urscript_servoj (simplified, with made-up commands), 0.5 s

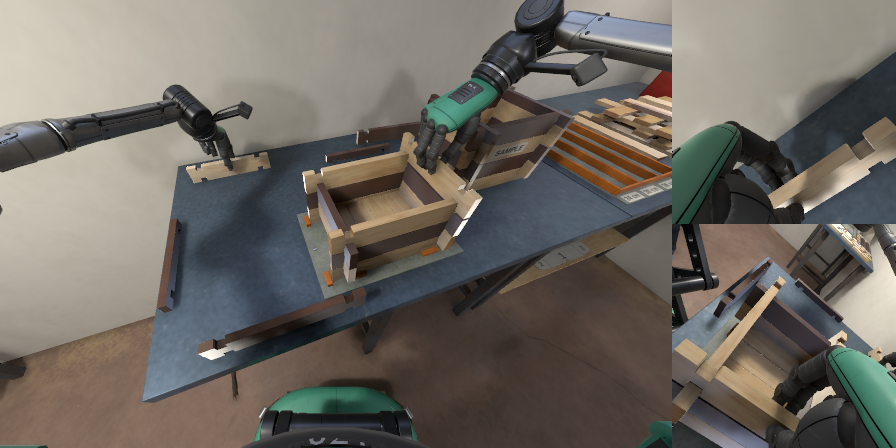R joints 117 47 -107 77 141 -85 -85, 513 -189 166, -1 2 -100, -36 93 2, 9, tips 15 35 124, 23 59 125, 6 59 125, -10 40 63, -21 38 55. L joints 100 41 -104 65 66 -55 57, 702 308 38, 0 0 -100, -94 -34 0, 12, tips 15 -33 125, 24 -60 125, 6 -60 125, -10 -41 66, -21 -39 60. Torso joints 225. Base. Head 0 41. Camera 147 0 422, 65 0 -76, 0 -100 0
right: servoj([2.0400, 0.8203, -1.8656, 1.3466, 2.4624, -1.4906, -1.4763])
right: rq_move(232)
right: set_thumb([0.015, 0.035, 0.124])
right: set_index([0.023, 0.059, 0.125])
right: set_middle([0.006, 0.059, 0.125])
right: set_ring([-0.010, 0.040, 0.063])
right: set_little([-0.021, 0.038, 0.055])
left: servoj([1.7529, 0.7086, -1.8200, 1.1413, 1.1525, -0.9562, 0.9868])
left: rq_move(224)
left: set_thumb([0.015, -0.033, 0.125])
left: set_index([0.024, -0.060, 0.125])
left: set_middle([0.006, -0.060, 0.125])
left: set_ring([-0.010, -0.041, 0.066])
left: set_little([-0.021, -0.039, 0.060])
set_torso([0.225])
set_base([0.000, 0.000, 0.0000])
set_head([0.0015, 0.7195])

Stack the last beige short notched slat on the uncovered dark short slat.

right: servoj([2.0310, 0.8207, -1.8647, 1.3475, 2.4577, -1.4845, -1.4802])
right: rq_move(255)
right: set_thumb([0.017, 0.055, 0.116])
right: set_index([0.022, 0.050, 0.122])
right: set_middle([0.005, 0.049, 0.121])
right: set_little([-0.020, 0.039, 0.055])
left: servoj([1.7518, 0.7081, -1.8203, 1.1407, 1.1518, -0.9555, 0.9871])
left: rq_move(255)
left: set_thumb([0.017, -0.056, 0.116])
left: set_index([0.022, -0.050, 0.122])
left: set_middle([0.005, -0.049, 0.121])
left: set_ring([-0.010, -0.041, 0.062])
left: set_little([-0.021, -0.039, 0.057])
set_base([0.000, 0.000, 0.0001])
set_head([-0.0003, 0.7184])
